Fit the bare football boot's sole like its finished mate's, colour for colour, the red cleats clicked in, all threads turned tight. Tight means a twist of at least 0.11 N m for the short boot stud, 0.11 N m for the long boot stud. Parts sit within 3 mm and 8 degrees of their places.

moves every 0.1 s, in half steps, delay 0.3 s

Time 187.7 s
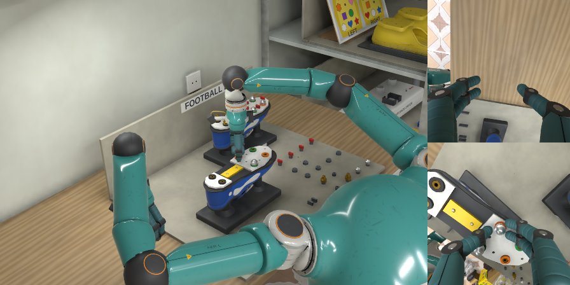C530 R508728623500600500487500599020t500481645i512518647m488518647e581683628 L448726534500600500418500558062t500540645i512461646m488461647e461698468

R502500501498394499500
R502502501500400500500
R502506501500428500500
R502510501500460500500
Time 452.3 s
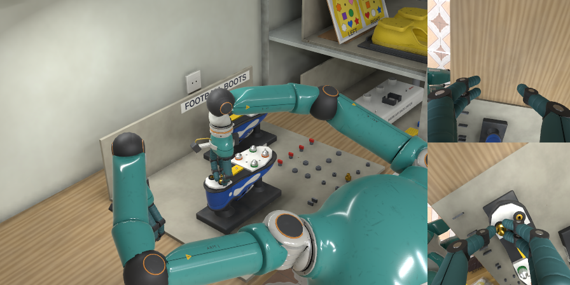C530 R496728591498600504464495593010t500487645i512515647m488514647e567685614 L448726534500600500418500558062t500540645i512461646m488461647e461698468

Rt500494500m500504500
R500500500i500502499
hold
R500498500
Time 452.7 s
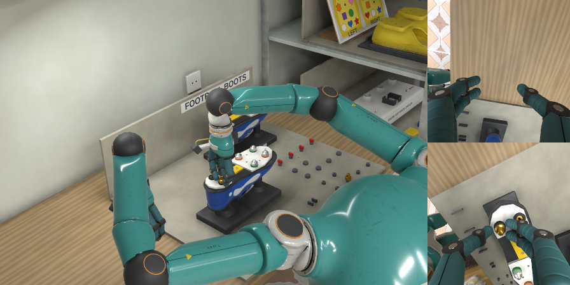C530 R496728592498600504457496590024t500480645i512520647m488520647e567685613 L448726534500600500418500558062t500540645i512461646m488461647e461698468

R500484500
R504468501
R521458509500498500500
R541456522500496500500
R566470535500492500500
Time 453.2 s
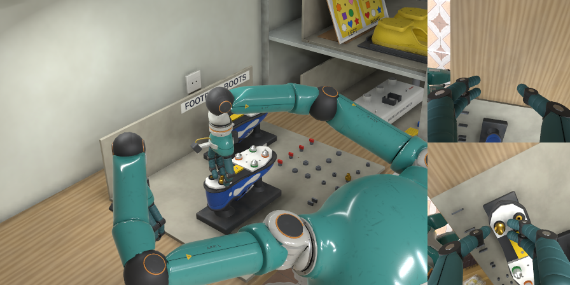C530 R496725592498600504457496590028t500477645i512522646m488522647e567683612 L448726534500600500418500558062t500540645i512461646m488461647e461698468

R586490543498490499500e577476567
R593508546498488499500e588482570
R594516544498488499500
R593524546500488497500
